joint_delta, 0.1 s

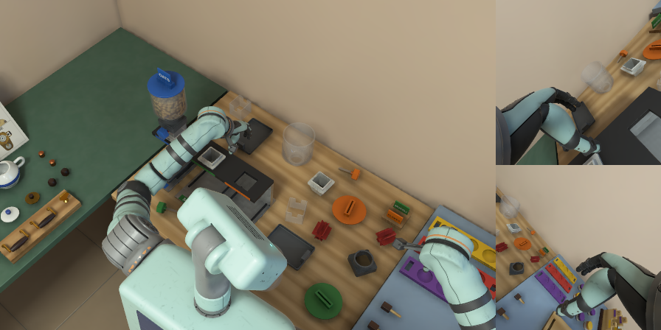R joints 54 84 -4 128 129 -126 97, 395 -297 476, 0 0 -100, 100 0 0, 66, tips 13 2 105, 18 79 106, 3 82 105. L joints 34 43 -6 97 67 -96 44, 564 333 222, 1 0 -100, -100 6 -1, 65, tips 13 0 105, 18 -78 106, 3 -78 105. Torso joints 270. Base. Camera -242 -281 1478, 48 35 -80, 58 -81 -1

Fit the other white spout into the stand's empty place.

R628552442462601474518508t500494499i500503499m500500500 L583448458456476460539501t500500500i500500500m500500500 B500500500
